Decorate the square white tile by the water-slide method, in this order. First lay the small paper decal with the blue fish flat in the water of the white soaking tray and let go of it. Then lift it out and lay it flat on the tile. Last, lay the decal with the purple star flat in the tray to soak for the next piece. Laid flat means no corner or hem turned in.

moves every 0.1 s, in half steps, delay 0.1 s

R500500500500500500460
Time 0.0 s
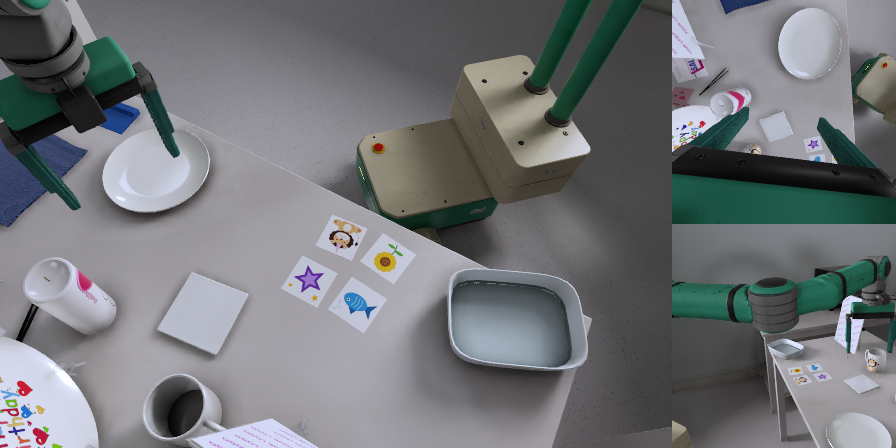C560 R431623341498600500580501560128e445561436

R511504498500492503460
R530510492500480507460
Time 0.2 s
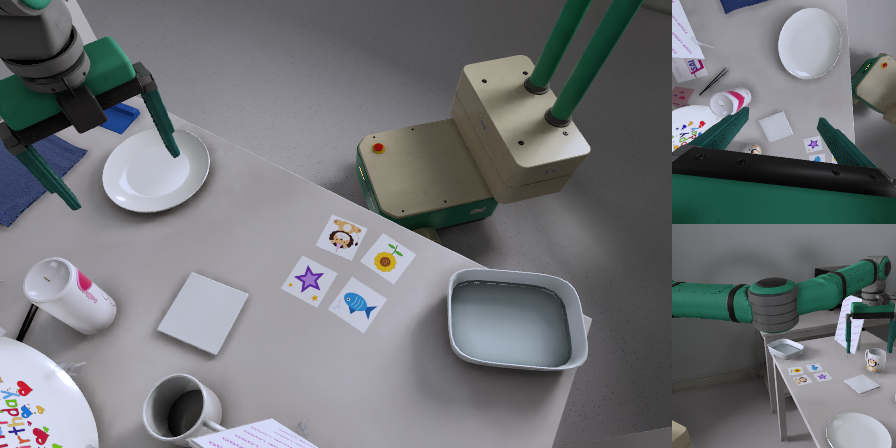C560 R431624341498600500578502562098e445561436

R545516488499472512481
R554520486500466514500
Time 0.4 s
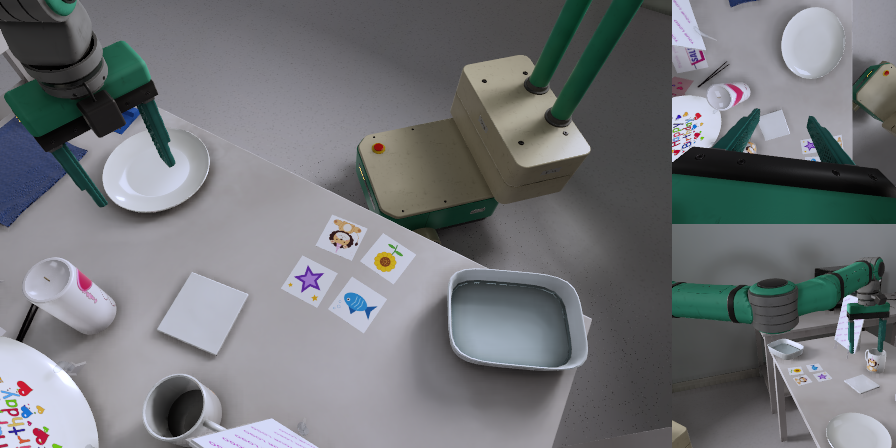C560 R435625340495600500573504568079e445562436

R556520486501464516500
R559520485501464516500e504498491
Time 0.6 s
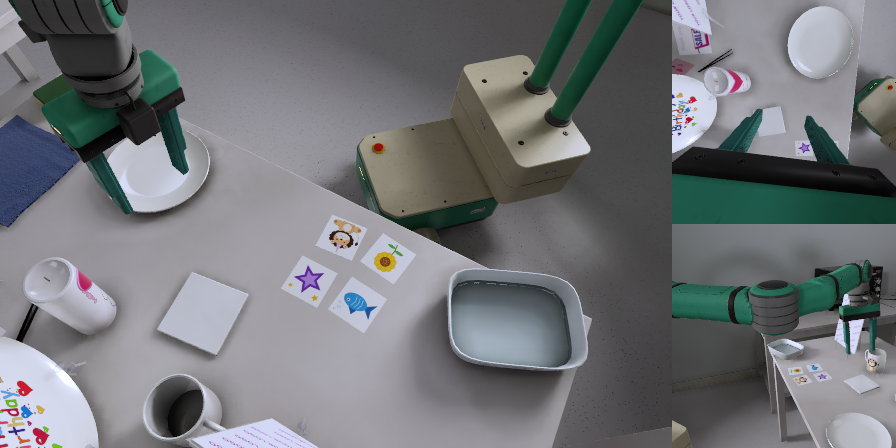C560 R442628338487599499561509579079e446563435

R559520485500464514500e504496491
R557518484500464514500
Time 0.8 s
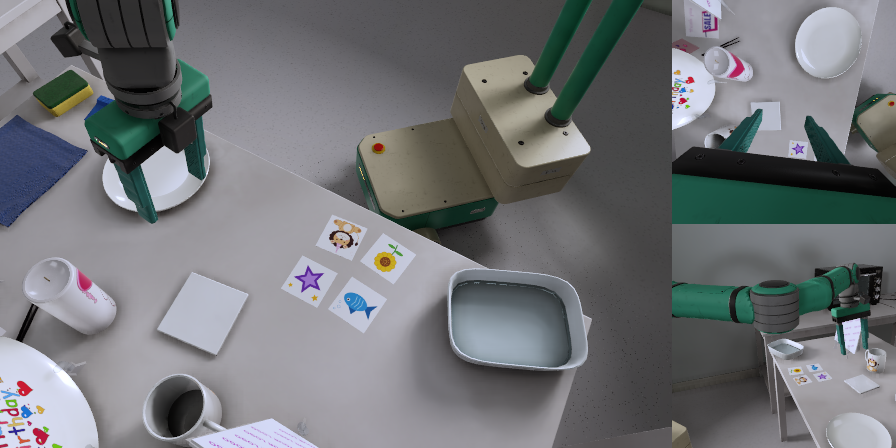C560 R447629336483599497552511585079e446562435

R556518486500464514500
R556520486500464514500
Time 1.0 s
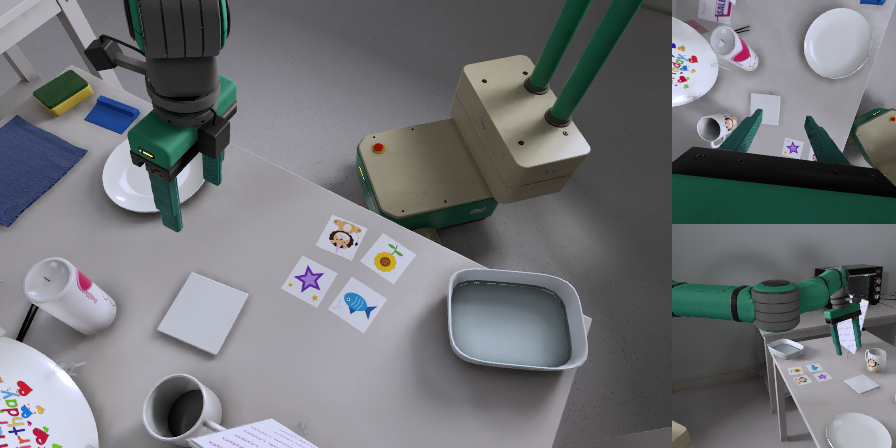C560 R455632334477597494536515592079e447562433

R557520484500466514500
R560520483500466514500
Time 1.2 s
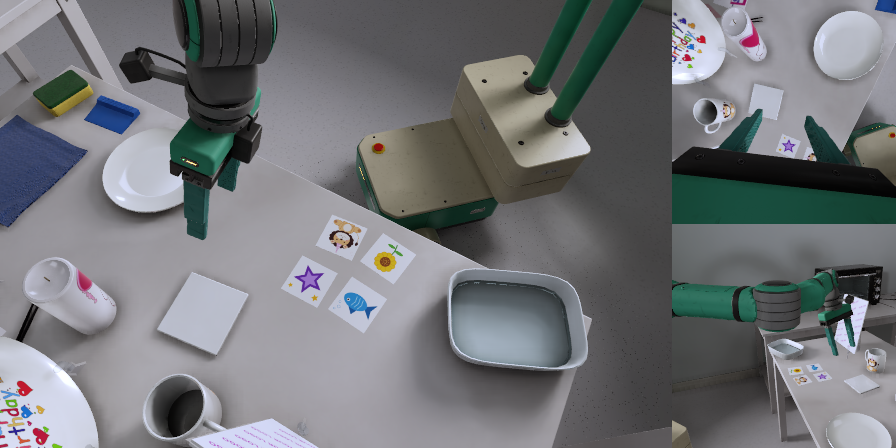C560 R461634333472596490522516596079e448563431

R559518485500464514500e509496480
R558520487500464514500e512494479
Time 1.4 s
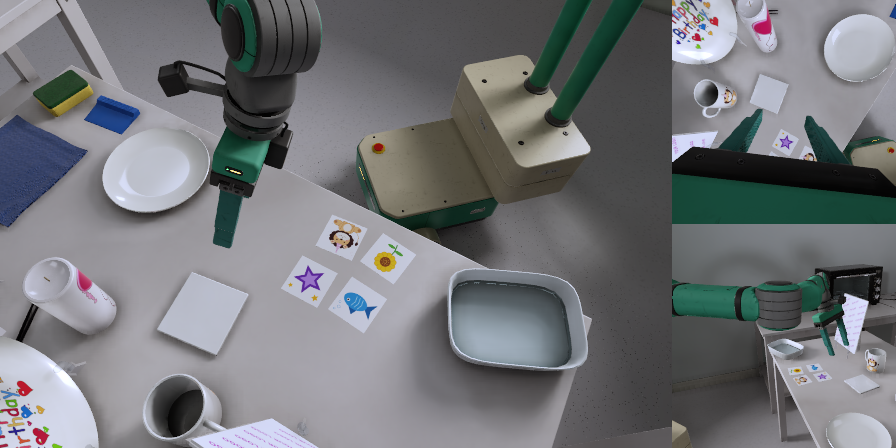C560 R468636331468594486508517598079e449563428

R559520485500464514500e514496476
R559520482501464513500
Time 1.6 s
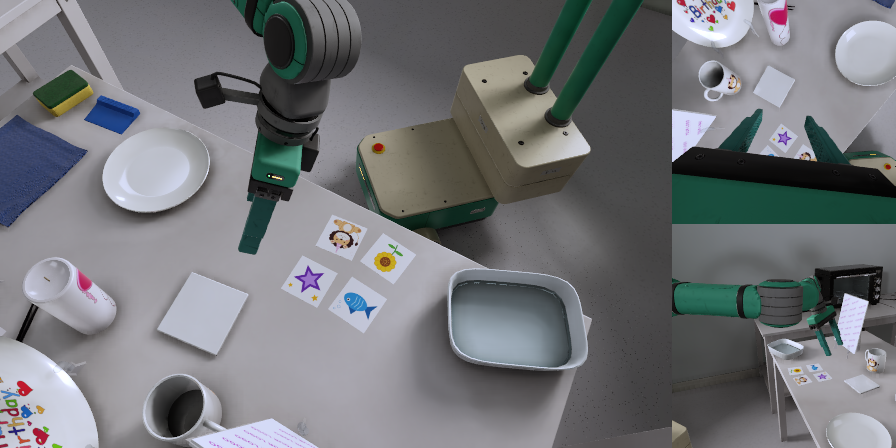C560 R474639329465592482494517598079e450562426

R559518485501464513500
R559520485500464514500
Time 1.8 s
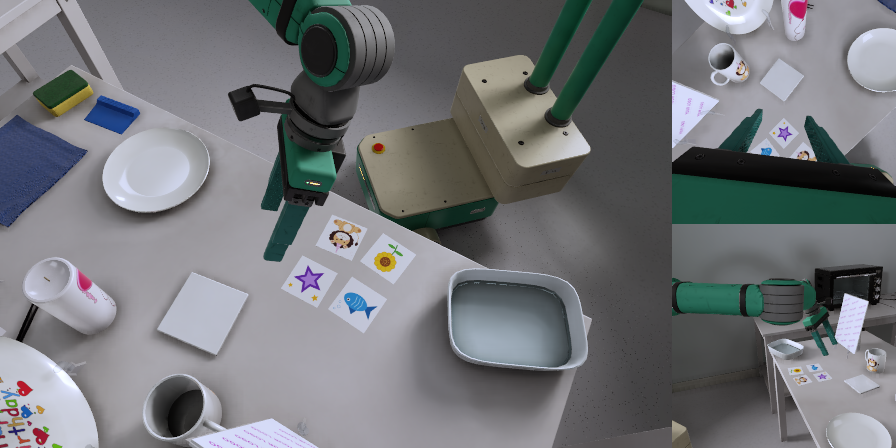C560 R479640328464591478483516597079e451562424

R560522483500464514500
R559524485500466514500
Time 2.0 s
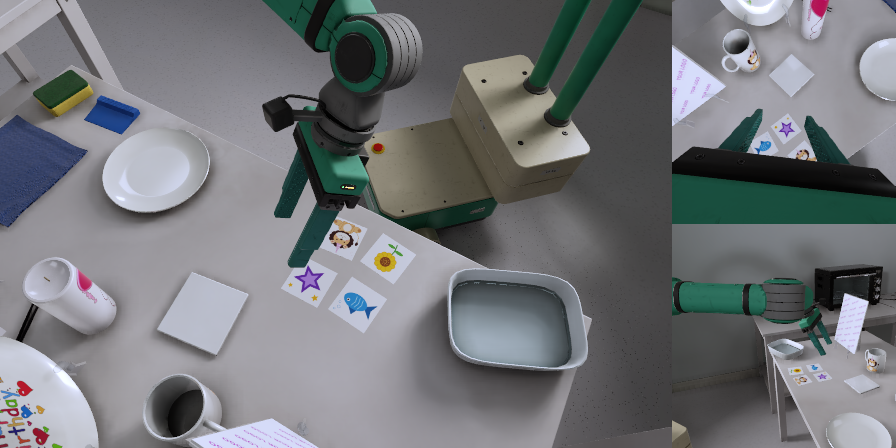C560 R486643326462588472466515593079e454563420

R561524486500466514500
R560526483500464514500e522498469
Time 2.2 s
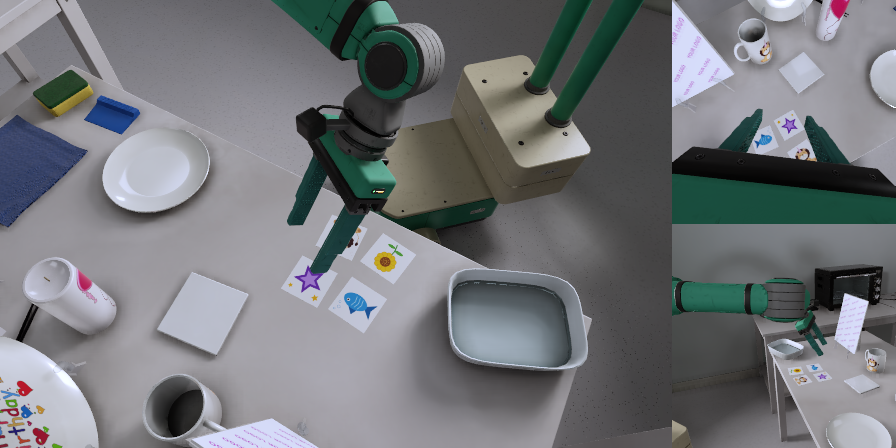C560 R493646325461586467454512588079e456564417

R557530481500462514500
R556530483500462514500
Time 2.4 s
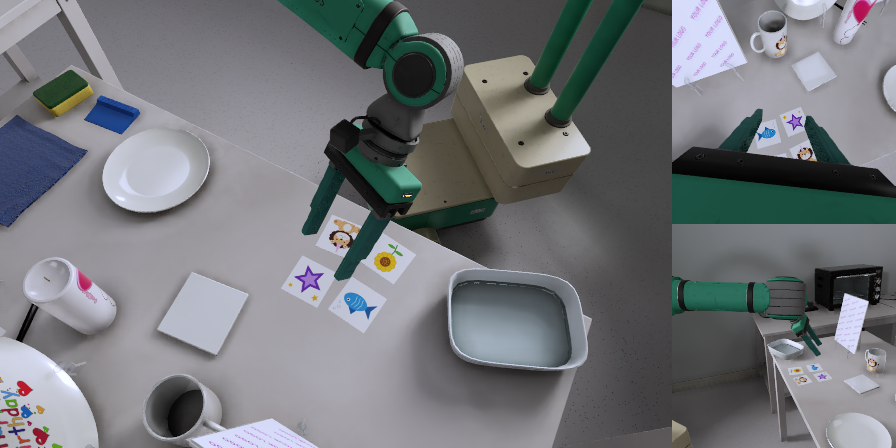C560 R497648323460584463444510582079e457563415

R554536482500464514500
R545542480500464514500
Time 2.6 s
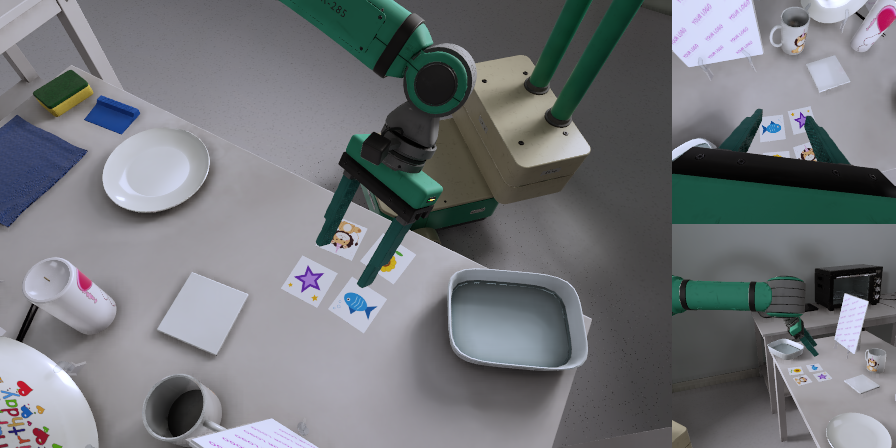C560 R504651321462582457432507573079e460564412

R524548483501470513500
R506550487499478509500
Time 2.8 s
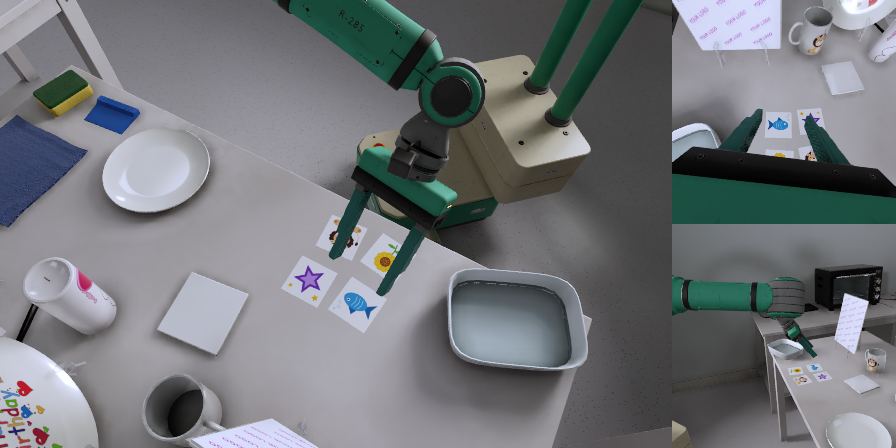C560 R509657319463580453423502564079e463565409

R497538491499488504500
hold
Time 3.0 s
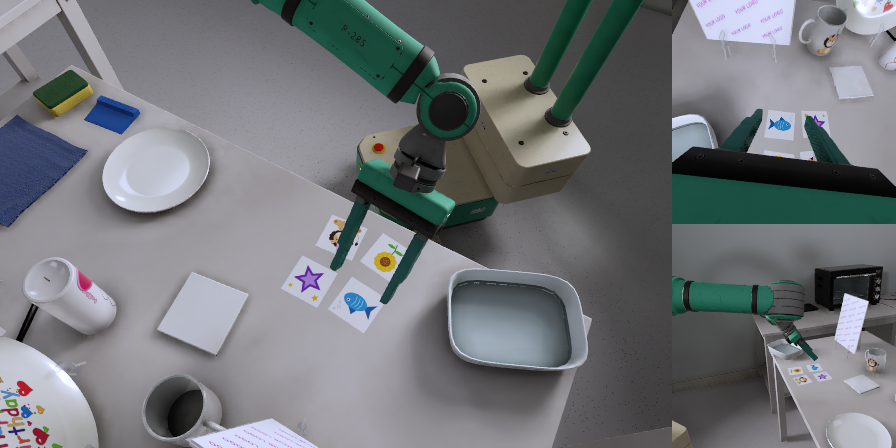C560 R509663317464579450419500558079e464569408

R500502500500498500500
hold
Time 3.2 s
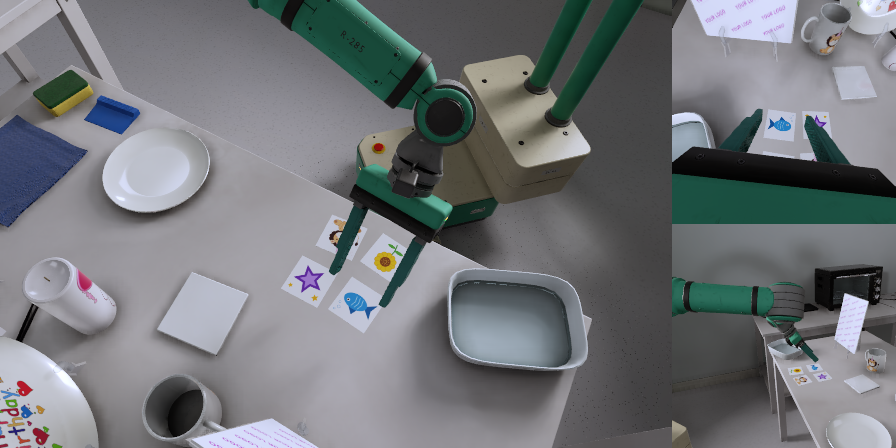C560 R509663317464579450418500558079e464569408

hold
R501514496e506504495
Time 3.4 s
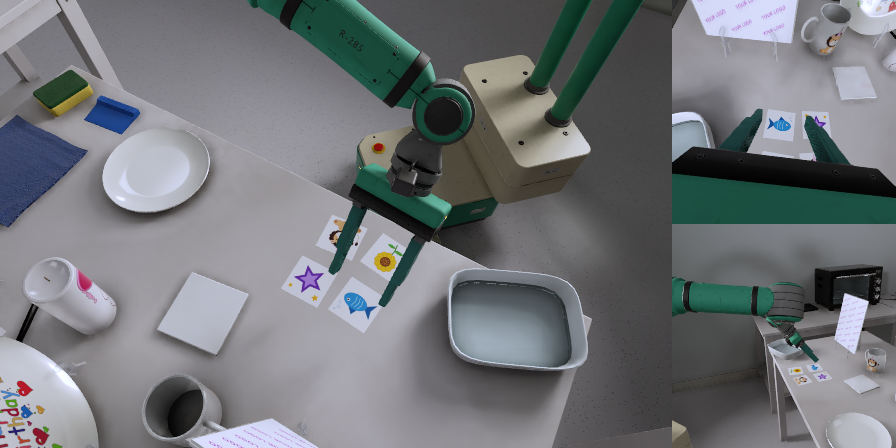C560 R508663317464579450418500558079e464569408

R499536492e511518491
R500552490e513532492
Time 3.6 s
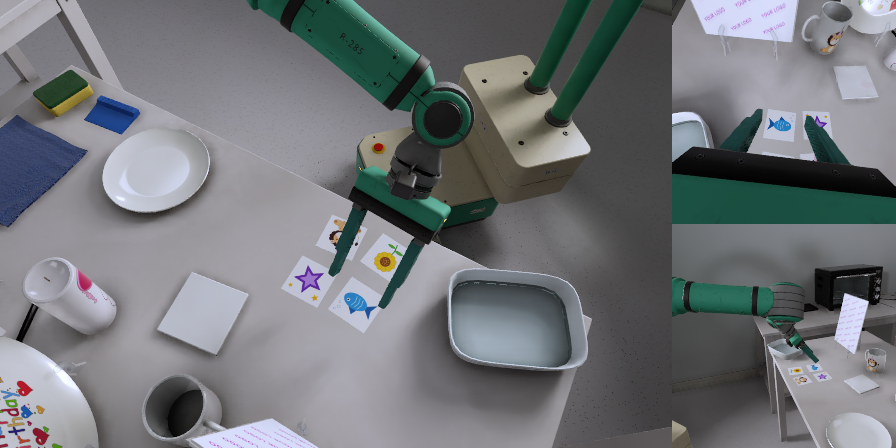C560 R508665317464579450418500558079e464569408

R499554492e512536494
R499546494e511530495
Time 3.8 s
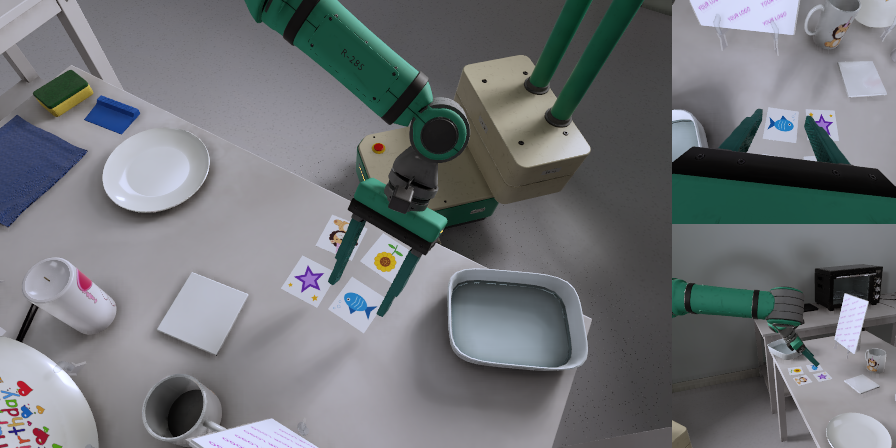C560 R508673315464579450418500558079e466574407

R498534499
R500520500
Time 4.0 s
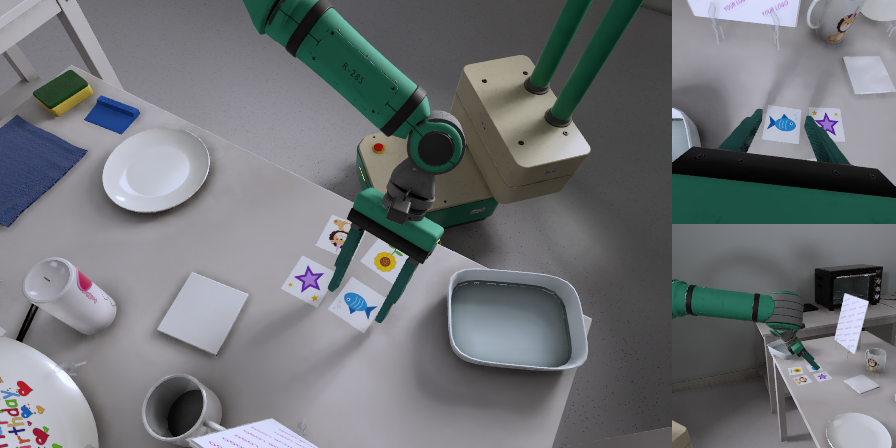C560 R508677315464579450418500558079e467577406

R500508500
hold
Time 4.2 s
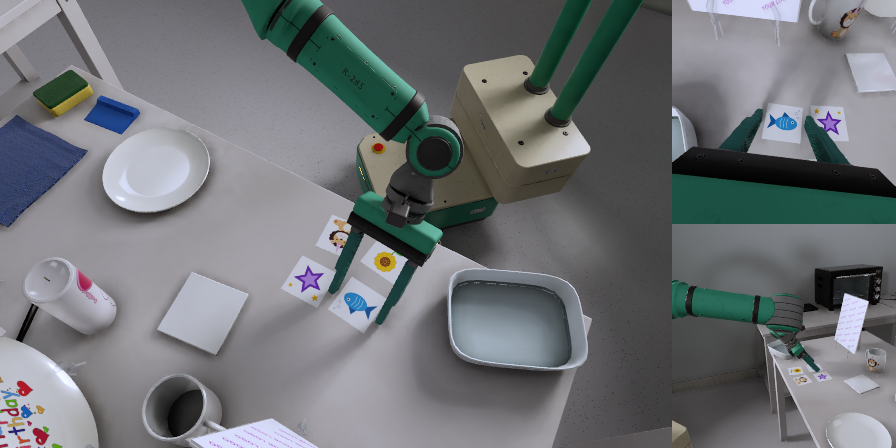C560 R508677315465579450418500557079e467578406

hold
R498504499
R498508499
hold
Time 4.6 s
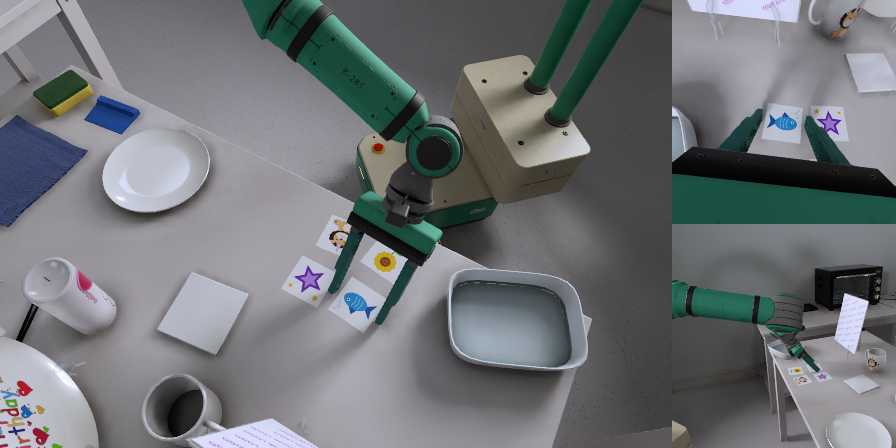C560 R508677315464579449418500557079e467578407

hold
R500508500500502500479
hold
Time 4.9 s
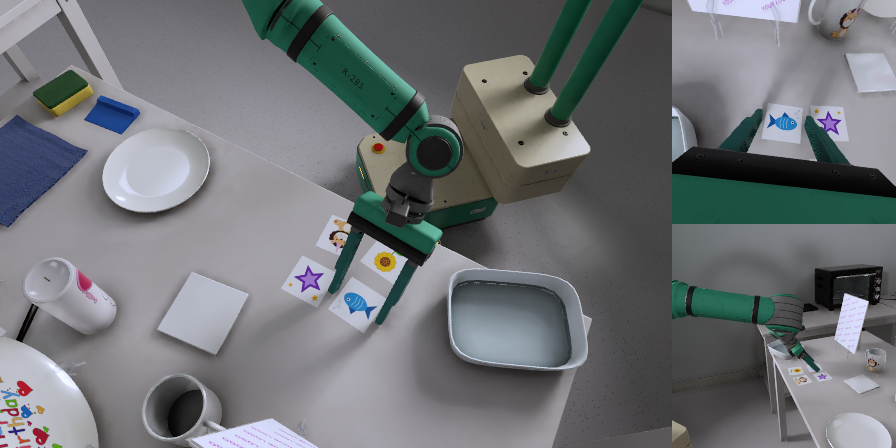C560 R508677315464579449418500558079e467578407

hold
hold
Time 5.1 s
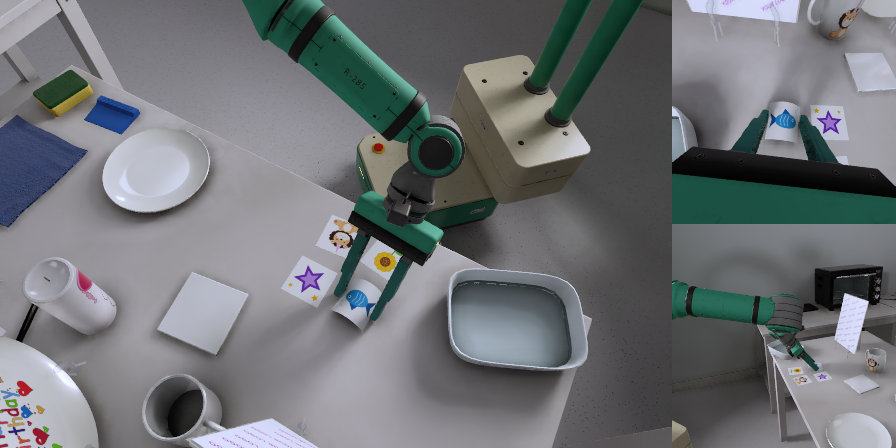C560 R508677315464578449419500558058e467578406

R498500499
R498488499
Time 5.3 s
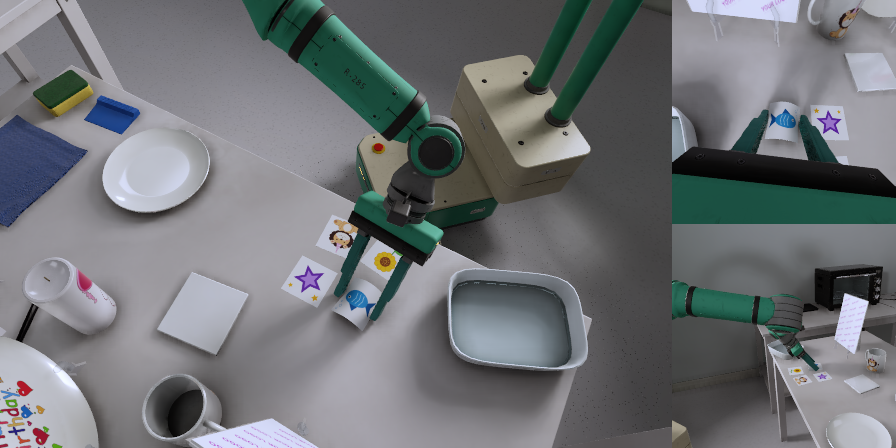C560 R508677315464579450419500558058e467578406

R498468499
R500454500
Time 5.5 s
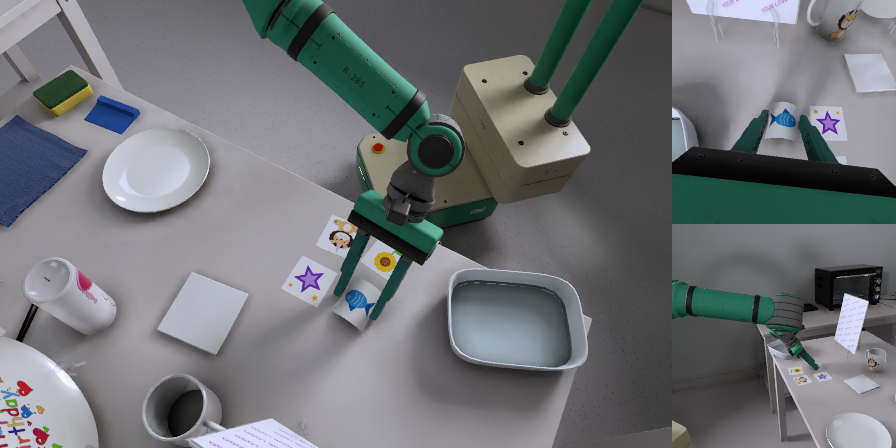C560 R508674315464579450419500558058e467576407

R500452500
R498456499
